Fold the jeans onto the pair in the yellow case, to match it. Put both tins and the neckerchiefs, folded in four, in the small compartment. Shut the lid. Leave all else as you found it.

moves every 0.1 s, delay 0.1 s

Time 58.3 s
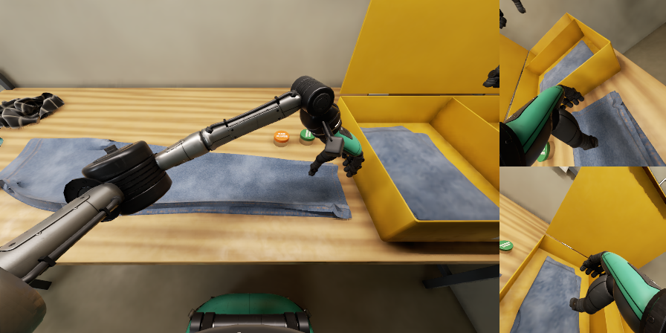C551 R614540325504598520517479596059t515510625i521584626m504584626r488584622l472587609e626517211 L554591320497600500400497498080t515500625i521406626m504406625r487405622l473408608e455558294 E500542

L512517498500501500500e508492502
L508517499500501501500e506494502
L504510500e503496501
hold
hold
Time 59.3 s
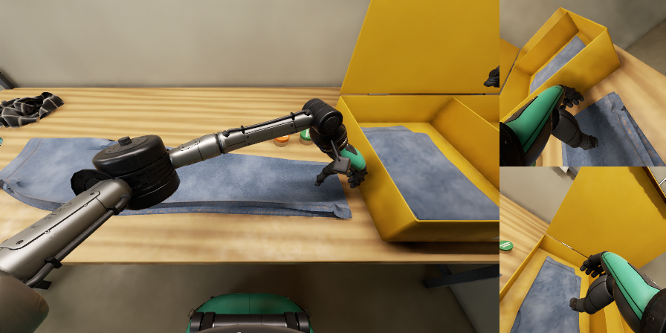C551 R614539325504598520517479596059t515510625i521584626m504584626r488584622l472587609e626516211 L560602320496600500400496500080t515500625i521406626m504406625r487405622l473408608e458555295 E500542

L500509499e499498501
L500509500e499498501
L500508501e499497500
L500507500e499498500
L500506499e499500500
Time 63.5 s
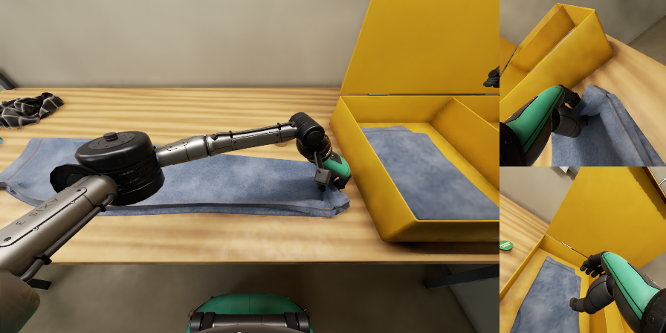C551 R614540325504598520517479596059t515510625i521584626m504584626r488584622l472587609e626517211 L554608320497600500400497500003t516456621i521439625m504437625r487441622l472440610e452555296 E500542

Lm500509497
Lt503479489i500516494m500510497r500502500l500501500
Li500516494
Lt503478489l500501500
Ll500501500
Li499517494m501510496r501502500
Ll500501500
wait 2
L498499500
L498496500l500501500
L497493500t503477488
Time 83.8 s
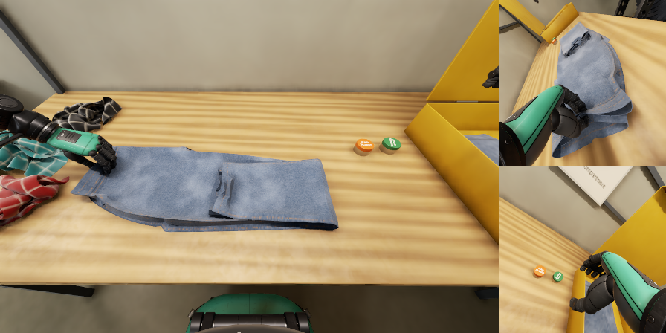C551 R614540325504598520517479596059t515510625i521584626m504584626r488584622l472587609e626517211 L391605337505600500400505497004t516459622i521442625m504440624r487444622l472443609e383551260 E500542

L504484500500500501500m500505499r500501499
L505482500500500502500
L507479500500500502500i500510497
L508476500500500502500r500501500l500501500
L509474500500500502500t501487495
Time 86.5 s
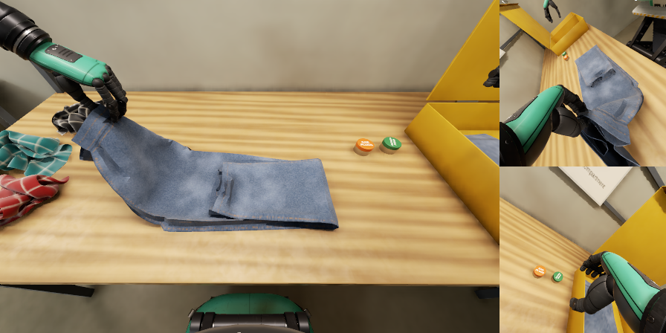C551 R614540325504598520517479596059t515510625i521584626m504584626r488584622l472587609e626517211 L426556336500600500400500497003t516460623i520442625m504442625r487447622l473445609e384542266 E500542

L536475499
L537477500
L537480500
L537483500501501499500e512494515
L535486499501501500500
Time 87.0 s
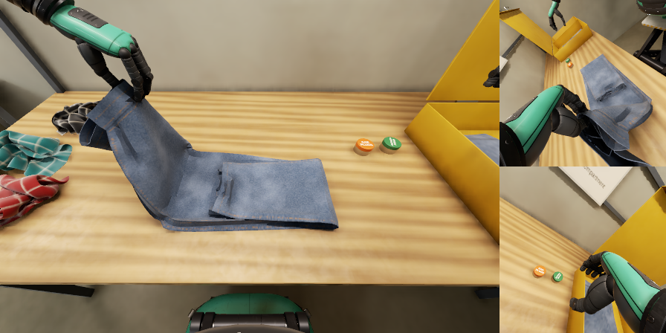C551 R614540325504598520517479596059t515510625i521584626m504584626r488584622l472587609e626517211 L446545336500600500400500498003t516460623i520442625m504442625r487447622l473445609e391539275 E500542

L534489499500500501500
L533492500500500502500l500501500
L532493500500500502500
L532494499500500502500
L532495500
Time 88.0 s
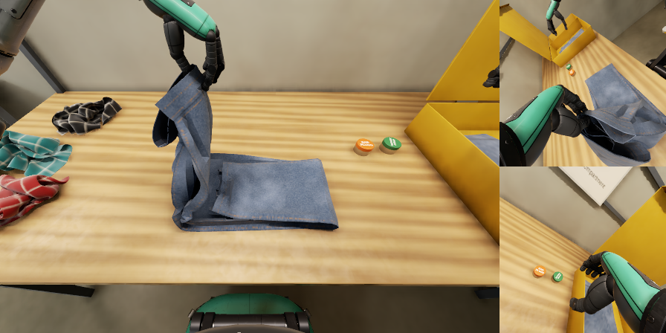C551 R614540325504598520517479596059t515510625i521584626m504584626r488584622l472587609e626517211 L481540336491600500400491499002t516460623i521443625m504442625r487448622l473446609e410534290 E500542

L535505499500500503500t501484494e524497512
L535507500500500503500m500506498e524497511
L535509499501501503500
L534511499501501503500
L532511499500500503500t501483493m501506497r500501500l500501500
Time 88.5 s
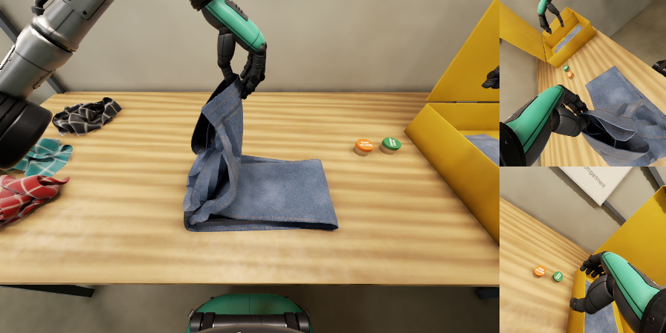C551 R614540326504598520517479596059t515510625i521584626m504584626r488584622l472587609e626517211 L499545336485599500401485500002t516460623i521443626m503443626r487448622l473446609e423533296 E500542

L531512499500500503500
L530513500501501503500
L530515500501500503500
L530517499500500503500
L529519499500500503500
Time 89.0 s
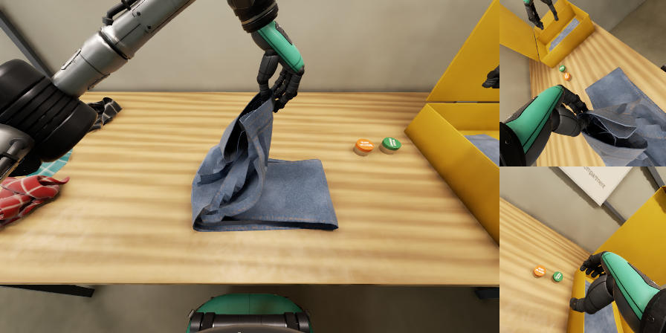C551 R614540326504598520517479596059t515510625i521584626m504584626r488584622l472587609e626517211 L515553336479598500402479500002t516460623i521443626m504443625r487449622l473447609e436533299 E500542

L528521500501500503500i499512496
L527522500501500503500e522501501
L525522499500500503500
L523521499500500503500
L521521499501500503500i499512495
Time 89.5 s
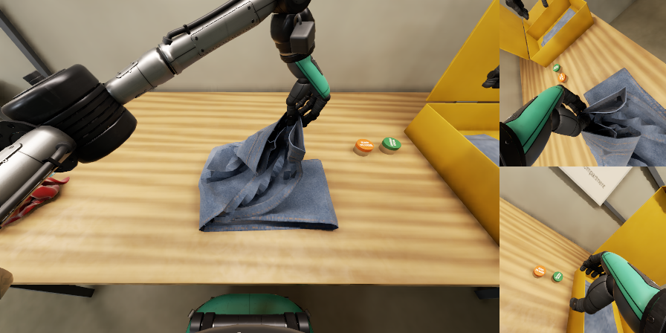C551 R614540326504598520517479596059t515510625i521584626m504584626r488584622l472587609e626517211 L529565336473596500404473500002t516460623i521443626m504443625r487449622l473447609e449535300 E500542

L519519499501500502500
L517518499500500502500e516501498
L516517500e514497498
L515517500501500501500e514495499
L514517500501500501500e512495498
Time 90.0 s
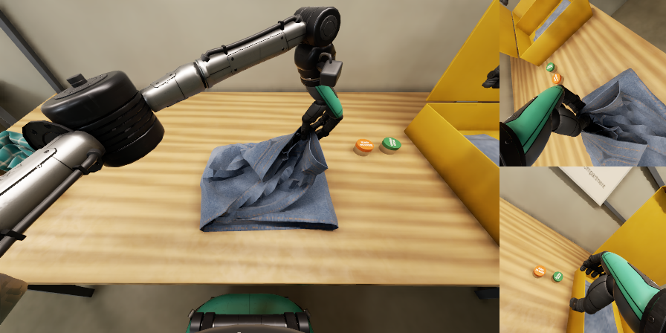C551 R614540326504598520517479596059t515510625i521584626m504584626r488584622l472587609e626517211 L538576336469595500405469500002t516460623i521443626m504443625r487449622l473447609e458535299 E500542

L513516499e513495499
L512516500500500501500e513495497
L510516500e513498497
L509515499500500501500e512502497
L508515499
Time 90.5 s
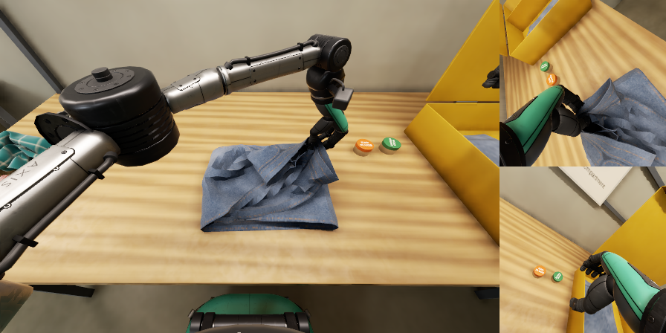C550 R614540326504598520517479596059t515510625i521584626m504584626r488584622l472587609e626517211 L544585336467594500406467500002t516460623i521443626m504443625r487449622l473447609e465533297 E500542

L506512500501500501500
L503506500
hold
hold
hold
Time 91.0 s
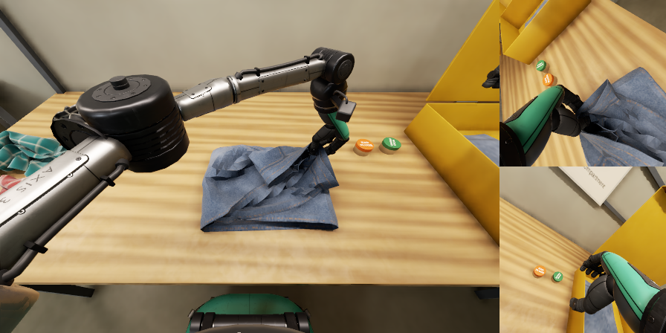C550 R614540326504598520517479596059t515510625i521584626m504584626r488584622l472587609e626517212 L546588336466594501406466500002t516460623i521443626m504443625r487449622l473447609e467535297 E500542

hold
L500499500
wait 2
L502503500
L504508500
L505510499
L505509499
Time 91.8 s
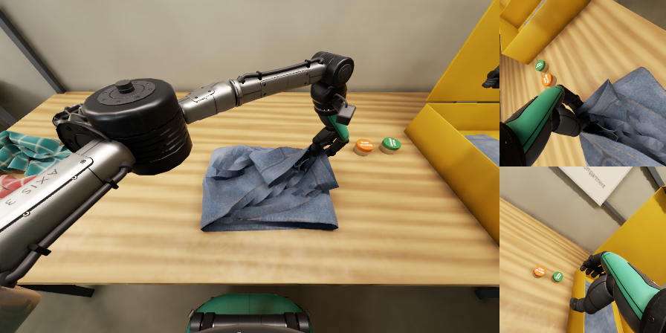C551 R614540326504598520517479596059t515510625i521584626m504584626r488584622l472587609e626517211 L547591336466594501406466500002t516460623i521443626m504443625r487449622l473447609e469536296 E500542

L505509499
L505510500
L505510500
L505509500
hold
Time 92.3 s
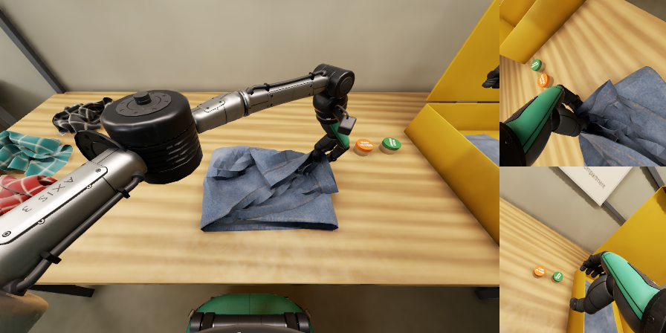C551 R614540326504598520517479596059t515510625i521584626m504584626r488584622l472587609e626517211 L549597336466594501406466500002t516460623i521443626m504443625r487449622l473447609e472539294 E500542

L501501499
hold
hold
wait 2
L500500500499500499500t501484494i499511496m500505498
L500500500499500497500t500493498i499506498m500502499r500496500l499496500
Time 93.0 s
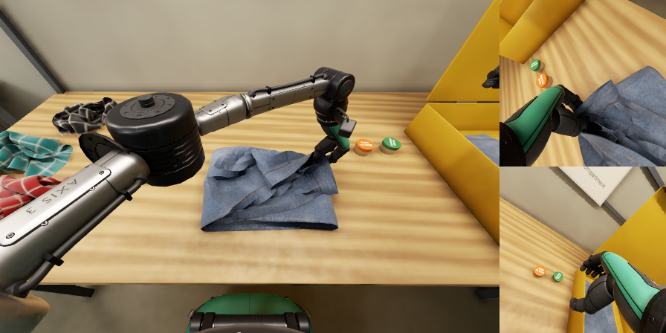C551 R614540326504598520517479596059t515510625i521584626m504584626r488584622l472587609e626517211 L550597336466594501406466500002t516460623i521443626m504443625r487449622l473447609e472539294 E500542

L500499500500500497500t499503500i500499499m500498499r500492500l500493500
L501498500500500497500t499505501i500498500m500498500r500492500
L501498500500500497500t499510501i500494500m500493500r501491500l501493500
L501499500500500497500t499506501i500496500m500496501r500496500l500495500
L501499500500500497500t500509500i500492499m500493500r500493500l500492500
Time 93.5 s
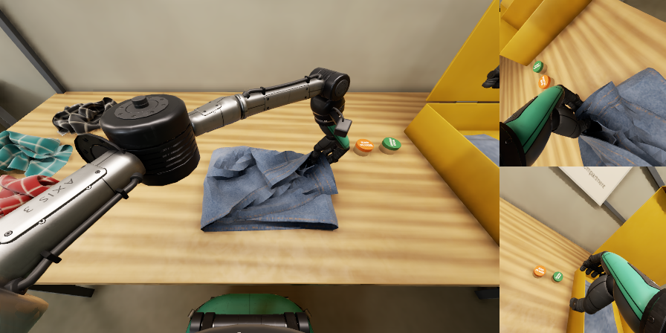C550 R614540326504598520517479596059t515510625i521584626m504584626r488584622l472587609e626517212 L550597336471596500404471500014t515468624i521438626m504438625r488439621l473439609e469540295 E500542

L501499500500500496500t500501500i500498500m500499500r500498500l499496500
L501499500500500496500t500505500i500495500m500494500r500493500l500493500
L501499499500500497500t500501500i500499500m500498500r500497500l500497500
L501498499500500497500t500507500i500494500m500493500r500493500l500493500
L502498500500500497500t500502500i500499500m500499500r500499500l500499500
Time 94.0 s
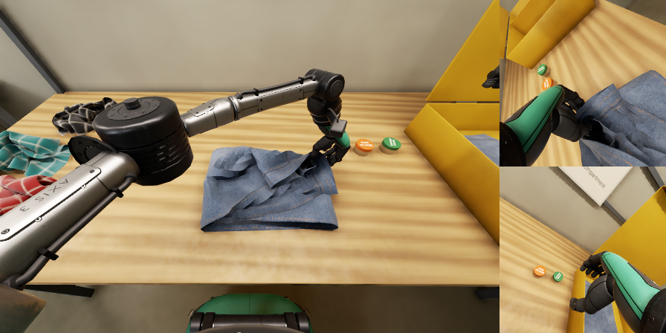C551 R614540326504598520517479596059t515510625i521584626m504584626r488584622l472587609e626517211 L551596336477597500403477500026t515473625i521433625m504432625r487432622l473430609e466541296 E500542

L505497500500500497500t500506500i500495500m500495500r500495500l500494500
L509495500500499497500t500502500i500499500m500499500r500499500l500498500
L513493500500498497500t500505500i500495500m500495500r500495500l500495500
L514491500500498497500t500501500i500499500m500499500r500498500l500499500
L512490500500499497500t500504500i500496500m500496500r500496500l500496500
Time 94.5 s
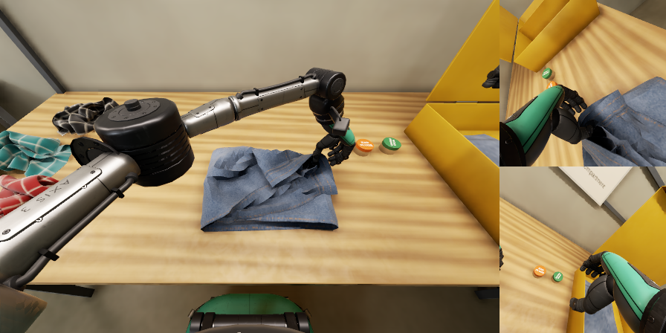C551 R614540326504598520517479596059t515510625i521584626m504584626r488584622l472587609e626517211 L556594336482598500402482498038t515479625i521427625m504427626r487426622l473424609e469541295 E500542

L509489500500498497500t500502500i500498500m500499500r500499500l500499500
L504487500501495496500t500504500i500496500m500496500r500496500l500496500e493493504
L500485499501493496500t501502500i500499500m500498500r500498500l500499500
L497483499501492496500t501504500i500496500m500496500r500496500l500496500
L496480499501492496500t500502500i500498500m500498500r500498500l500499500
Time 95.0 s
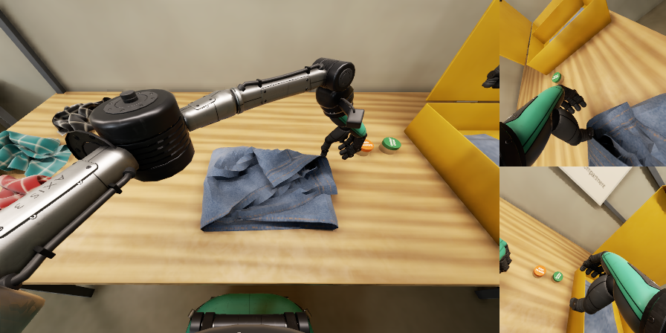C551 R614540326504598520517479596059t515510625i521584626m504584626r488584622l472587609e626517211 L559587336489599499401489490045t515483625i521423625m504423626r487422622l473421609e465538297 E500542

L495477499501492496500t500504500i500496500m500496500r500496500l500496500e483485506
L494475499500492496500t500502500i500498500m500498500r500498500l500498500e482479505
L492473499500492497500t500504500i500496500m500497500r500497500l500496500e482480503
L489471498500491497500t500502500i500498500l500498500e481483503
L487469498500491496500t500504500i500497500m500497500r500496500l500497500e478484502
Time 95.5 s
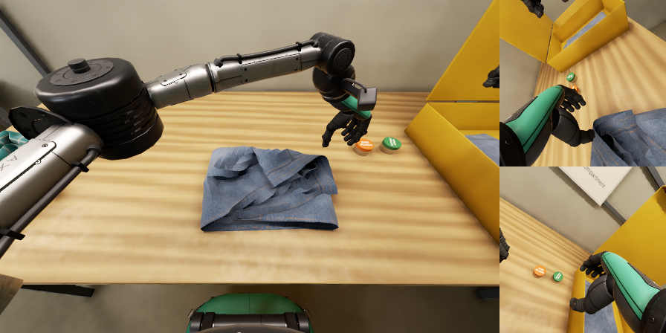C551 R614540325504598520517479596059t515510625i521584626m504584626r488584622l472587609e626517211 L556574335496600500403496475054t515488625i521418625m504419626r487418622l473415609e455529299 E500542

L486471498500493496500
L490480499500496498500
hold
hold
hold
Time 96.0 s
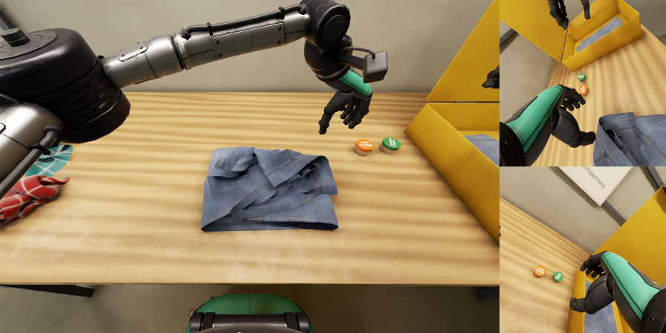C550 R614540326504598520517479596059t515510625i521584626m504584626r488584622l472587609e626517212 L551564334500600500406500466059t515491625i521416625m504416626r487415622l473413609e449525300 E500542

L480501499501502499500t500501500i500499500m500499500l500499500
L459501498501504497500i500498500m500498500r500499500
L449501498501505496500t500501500l500499500e446509496
L449501497500505496500t500502500i500498500m500498500r500498500l500499500e448509492
L451502497500505496500e450511488
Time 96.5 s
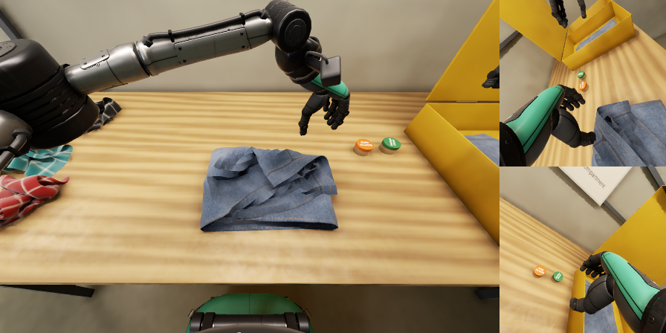C551 R614540325504598520517479596059t515510625i521584626m504584626r488584622l472587609e626517211 L536565334504600502404505472062t515492625i521415625m504415626r487414622l473412609e429528298 E500542

L451502498500505496500t500502500m500498500l500499500e453512485
L451502497500505497500i500499500
L450502497500505497500i500498500r500499500l500499500
L450502498500506496500t500501500
L450502498500506496500t500502500m500499500r500498500l500499500
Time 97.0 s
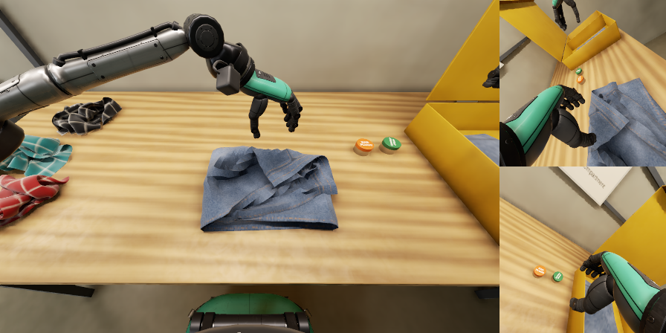C551 R614540325504598520517479596059t515510625i521584626m504584626r488584622l472587609e626517211 L510566332512599502403512480066t515494625i521412625m504413626r487412622l473410609e405535288 E500542

L451502497500505497500e467508474
L451502497501505497500i500499500m500498500r500498500l500498499e468504472
L451501498501505496500e472504472
L453502498500505496500
L470501499l500500501
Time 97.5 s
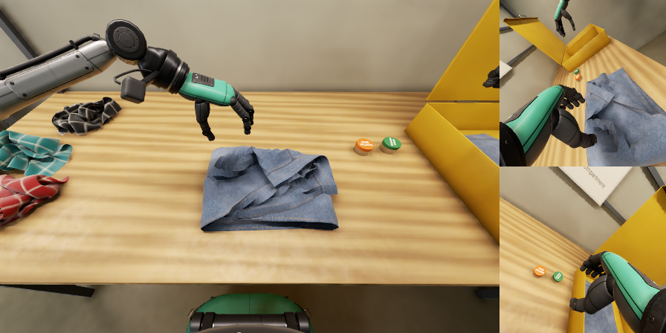C551 R614540325504598520517479596059t515510625i521584626m504584626r488584622l472587609e626517211 L484566331520598503403520490069t515495625i521411625m504411626r487410622l473409608e389539273 E500542

Ll500501501
Ll500501500
L501499500
hold
Ll500501501
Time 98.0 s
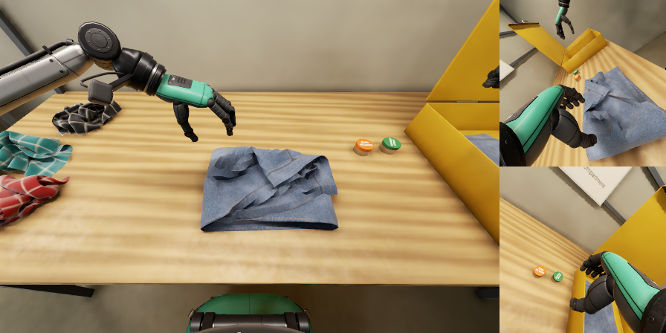C551 R614540325504598520517479596059t515510625i521584626m504584626r488584622l472587609e626517211 L479567331521598502403521492069t515495625i521411625m504411626r487410622l473409608e388539272 E500542

L498500500
Ll500501501
L499499500l500499500
hold
hold
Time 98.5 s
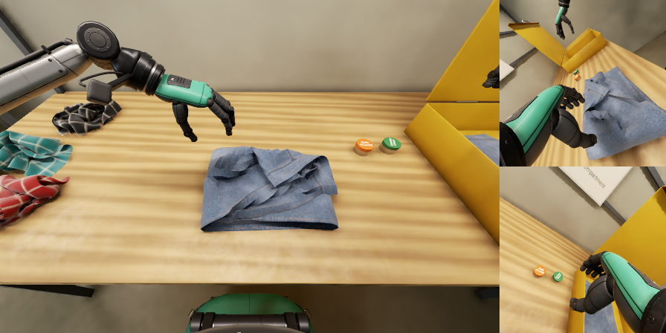C551 R614540326504598520517479596059t515510625i521584626m504584626r488584622l472587609e626517211 L478567331521598502403521492069t515495625i521411625m504411626r487410622l473410609e388539272 E500542

hold
R499500500
R495501501500500502500
R488503502500499506500
R480506503499499511500e501500503
R471508504498499515500e501498507
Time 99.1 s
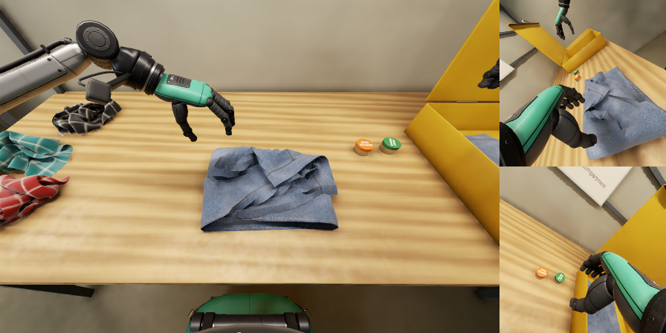C551 R610541326498598520518480596059t515510625i521584626m504584626r488584622l472587609e626517213 L478567331521598502403521492069t515495625i521411625m504411626r487410622l473409609e388539272 E500542

R462508504497498519500e501498510
R454508503496498524500e502501510
R448509502494499529500e502501511
R443506500492501533500e502502513
R440503498489502536500e503505514
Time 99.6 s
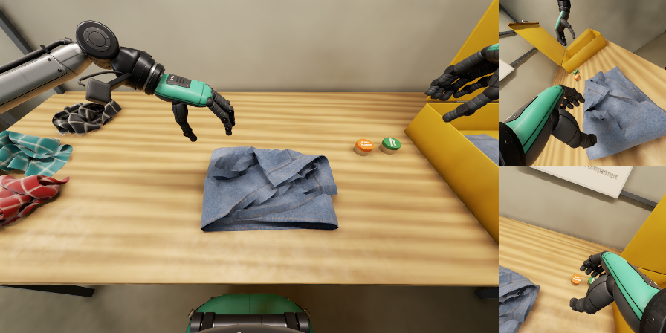C551 R585545327456589512521497598059t515510625i521584626m504584626r488584622l472587609e627517219 L478567331521598502403521492069t515495625i521411625m504411626r487410622l473409609e388539272 E500542

R439499496486503540500e503507514
R439495494482505543500e502506515
R442490494477507545500e502508516
R447485495473508547500e502510516
R453483496468509548500e502513515
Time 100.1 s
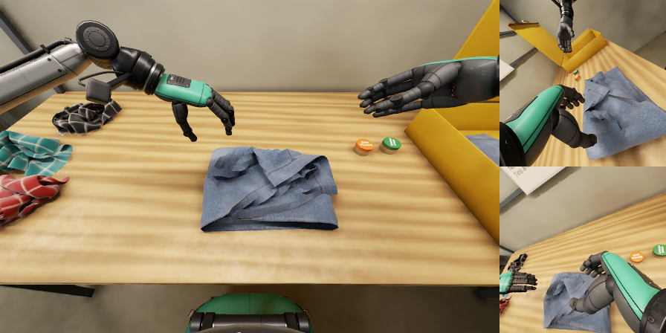C551 R551541324406535497514544589059t515510625i521584626m504584626r488584622l472586609e629521227 L478567331521598502403521492069t515495625i521411625m504411626r487410622l473409609e388539272 E500542

R462482500464511549500e501516515
R471483504459511549500e500517512
R481485508455511548500e500517511 Le499498499
R490491513452511548500
R498497519450512548500
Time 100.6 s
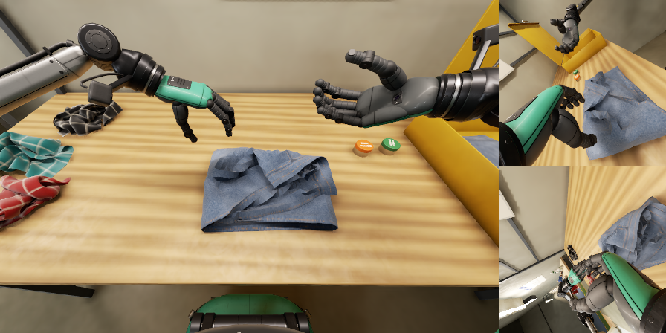C550 R535529327415453524464585538059t515510625i521584626m504585626r488584622l472586609e629531234 L478567331521598502403521492069t515495625i521411625m504411626r487410622l473409609e388539272 E500542

R506502523449513547500e498524506
R513510525448513547500
R519519525448514547500
R521526522449513545500
R521535515449512544500
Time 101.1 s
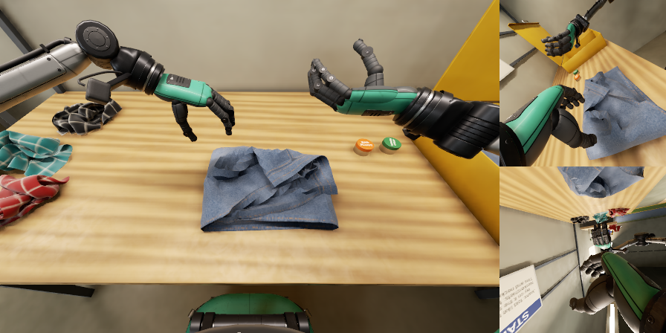C551 R543534342476460589406533490059t515510625i521584626m504585626r488584622l472586609e628545234 L478567331521598502403521492069t515495625i521411625m504411626r487410622l473409609e388539272 E500542

R518539508450511543500
R514542500453509540500
R510541493456508538500e493524486
R507538487459507535500e492524484
R503533483462506532500
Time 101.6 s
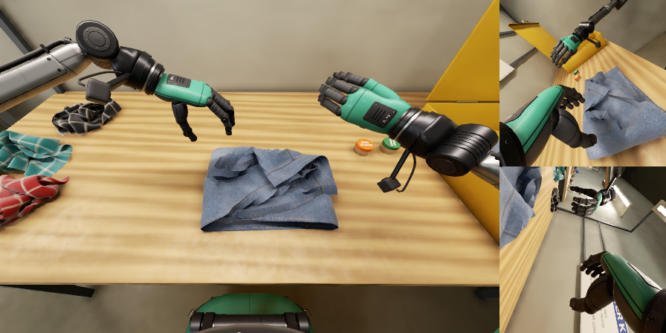C550 R551559344493539592411456512059t515510625i521584626m504585626r488584622l472586609e625558228 L478567331521598502403521492069t515495625i521411625m504411626r487410622l473409609e388539272 E500542

R500529481466505528500
R499523481471504525500e493514486
R499518482475503522500e494511487
R498513484479502518500e495508489
R498509487483502514500
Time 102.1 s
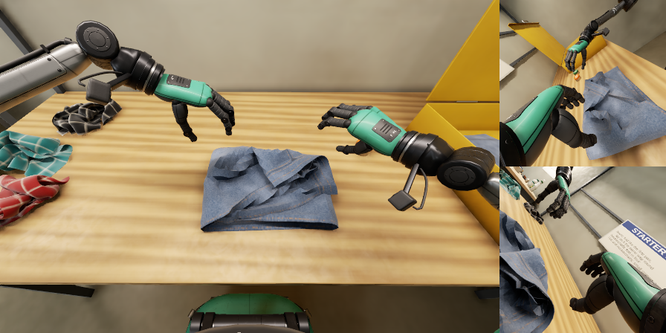C551 R550573333470575560441437550059t515510625i521584626m504585626r488584622l472586609e621565221 L478567331521598502403521492069t515495625i521411625m504411626r487410622l473409609e388539272 E500542

R498506490488501510500
R499504493492501506500
hold
hold
hold
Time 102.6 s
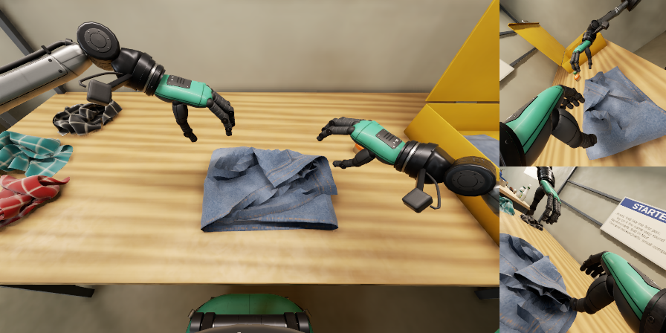C550 R549576329461579547450439561059t515510625i521584626m504585626r488584622l472586609e620566219 L478567331521598502403521492069t515495625i521411625m504411626r487410622l473409609e388539272 E500542

hold
R499503500501500501500t500501500r500498500l500498500
R497508499503500502500t500507500i500497500m500498500r500496500l500495500
R497510499503501503500t500503500i500498500m500497500r500498500l500499500
R497510499503501503500t500504500i500495500m500495500r500495500l500496500
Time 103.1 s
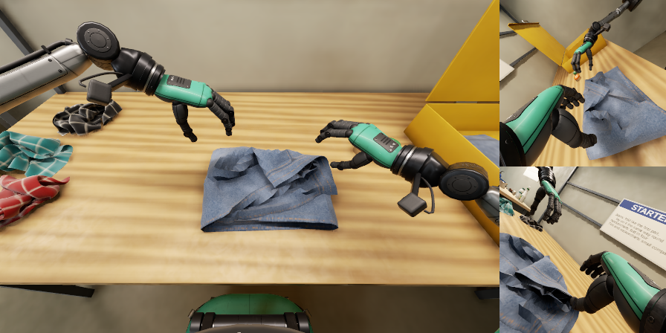C550 R549579329459576550452435559054t515514625i521582626m504583626r488581622l472583610e619568217 L478567331521598502403521492069t515495625i521411625m504411626r487410622l473409609e388539272 E500542

R497510499503501502500t500503500i500495500m500495500
R497510499503501502500i500498500m500499500r500495500l500495500
R497509500503501502500t501515498i500493499m500496499r500496500l500496500
R497510500503501502500t500503500i500495500m500495500r500495500
R497510499503500502500t500503500i500495500l500496500
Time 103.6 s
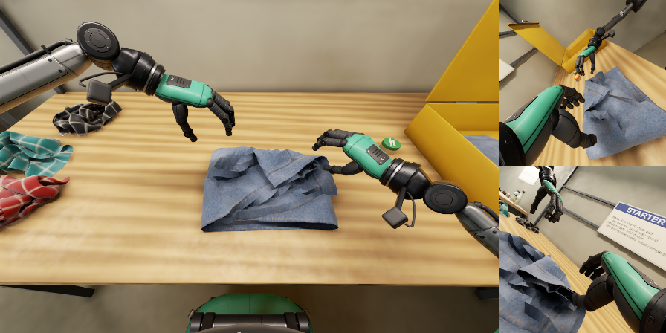C550 R547584329457572555456430556037t516524624i521574625m504577625r488575622l472577610e616572214 L478567331521598502403521492069t515495625i521411625m504411626r487410622l473409609e388539272 E500542

R497510499503500503500t499501500i500496500m500495500r500495500l500496500
R497510499503501503500t500503500i500496500m500494500l500496500
R497509500503501502500t500506499i500496499m500498499l500497500
R498505500502500501500t500500501i500499500m500498500
Rt500505499i500497499m500498499
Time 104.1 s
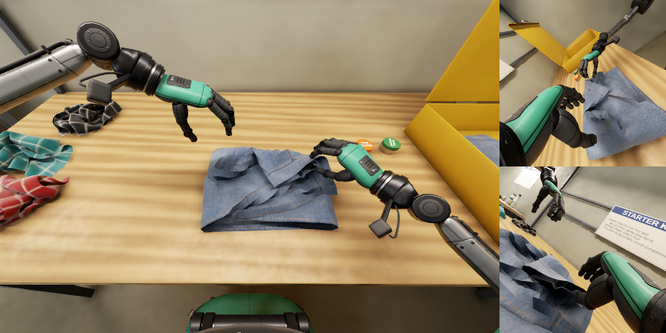C550 R545589329454567559459426553029t515526624i521569625m504571625r488570622l472572610e610579211 L478567331521598502403521492069t515495625i521411625m504411626r487410622l473409609e388539272 E500542

Rt501512497i500494499m500495499
Rt500499500i500501500m500499500
R500500500i500503501
R496501503m500502501e504498506
R493503506e505498511
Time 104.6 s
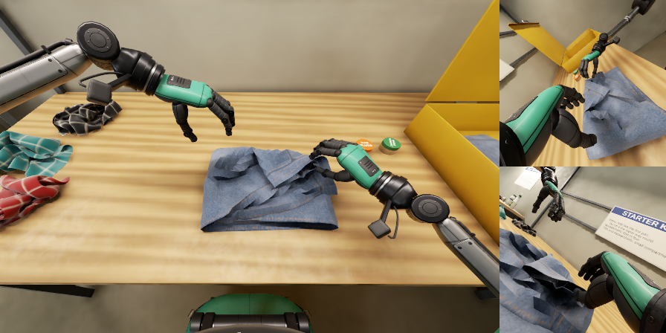C550 R545589329454567559459426553028t515526624i521569625m504569625r488570622l472572610e611578212 L478567331521598502403521492069t515495625i521411625m504411626r487410622l473409609e388539272 E500542

R492503508e504499512 L500500500
R493503508e502500512
R494502507e501501510
R495503506e500503509
R495503506e499503508
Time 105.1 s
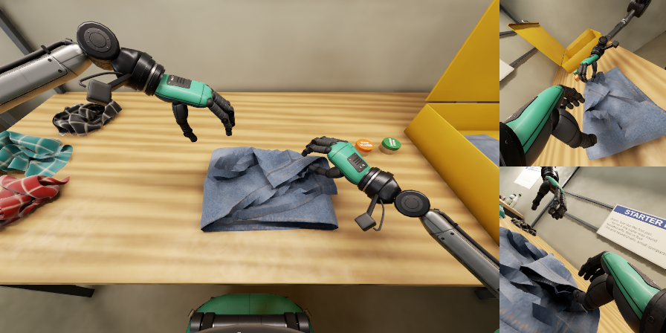C551 R541590333454567559459426553029t515525624i521569625m504569625r488570622l472572610e612579218 L478567331521598502403521492069t515495625i521411625m504411626r487410622l473409609e388539272 E500542

R495503506e498504508
R495502507e497504508
R494503507t500499500
R494502508
R495503508
